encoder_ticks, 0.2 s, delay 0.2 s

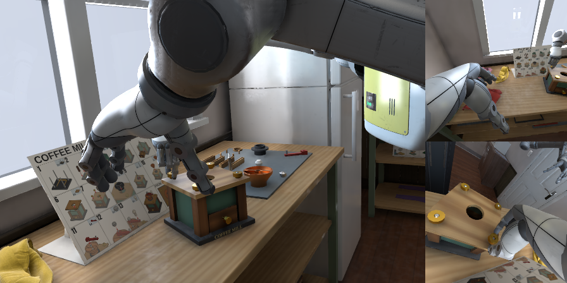R joints 99 48 -136 74 -2 57 58, 641 -176 160, 1 0 -100, -39 92 -1, 19, tips 15 26 134, 16 75 136, 7 47 80, -11 43 71. L joints 22 80 0 105 110 -67 12, 582 419 342, -9 -50 -86, -94 33 -10, 104, tips 9 10 133, 25 -112 135, 6 -113 135, -11 -113 131. Torso joints 751. Base. Camera 514 845 473, 0 -97 -23, -100 2 -8
3179,2591,504,2894,2022,2700,2705,19,15,26,134,16,75,136,7,47,80,-11,43,71,2304,2955,2050,3242,3303,1284,2189,104,9,10,133,25,-112,135,6,-113,135,-11,-113,131,751,0,0,2048

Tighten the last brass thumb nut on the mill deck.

3117,2448,614,2629,1739,3092,2358,18,14,26,134,16,75,136,7,47,80,-11,43,71,2301,2956,2053,3243,3305,1285,2188,104,9,10,133,25,-112,135,7,-113,135,-11,-113,131,751,0,0,2048
